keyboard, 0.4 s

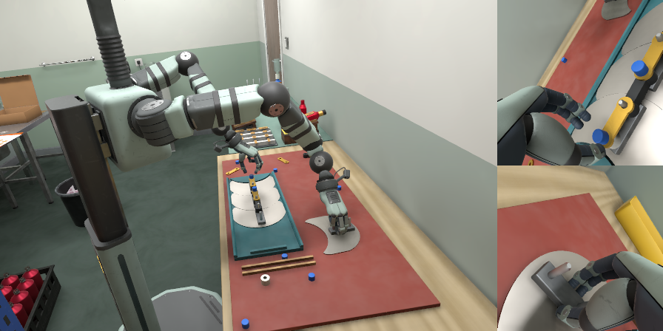R 205 607 789, -1 100 -1, 19 -1 -98, 20, tips 14 22 105, 20 55 106, 5 55 105, -8 36 46. L -48 540 1095, 0 100 0, -99 0 15, 29, tips 12 -18 105, 20 -59 105, 5 -60 105, -8 -34 55. Base. Camera 1434, -4 43 90, 99 10 0

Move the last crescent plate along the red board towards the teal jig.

R> f1 z3 thumb 0 -15 3 index 1 10 2 middle 1 8 2
